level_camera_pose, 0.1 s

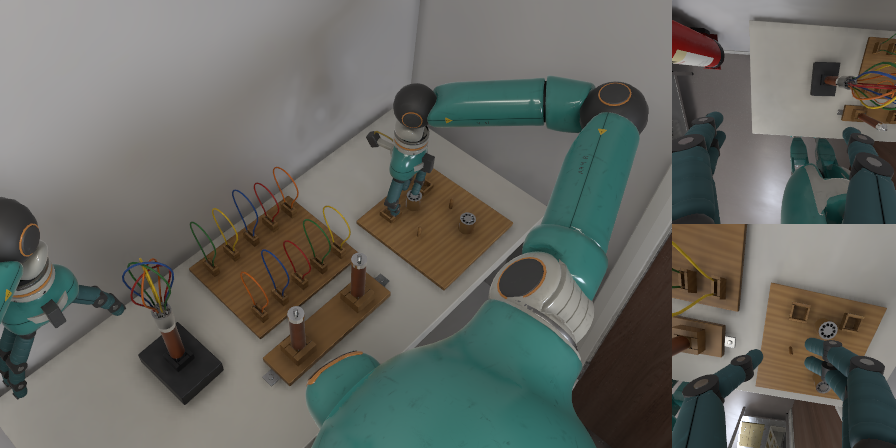R 125 1035 848, -1 100 1, 50 0 87, 46, tips 0 -32 146, 12 31 146, -12 31 147. L -337 802 420, -2 100 1, 70 1 72, 126, tips 0 75 145, 12 -74 147, -12 -74 147. Base. Camera 1155, 0 80 60, 100 0 0
R531759462499600501550500587046t500500500i500500500m500500500 L416700355498600501570501572126t500500500i500500500m500500500 B500500500

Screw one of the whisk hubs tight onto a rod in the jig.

R534763467499600500515500599046i500500501m500501500 L416701355498600500570501572126
